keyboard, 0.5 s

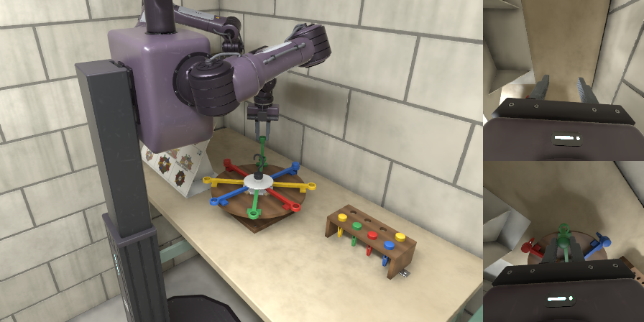R 72 538 1189, 0 100 0, 99 0 -12, 24. L -37 473 1434, 0 100 0, 84 0 55, 56. Base. Camera 743, 0 47 88, 100 1 0

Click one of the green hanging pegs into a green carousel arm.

R> d1 f30 s2 e1 x24
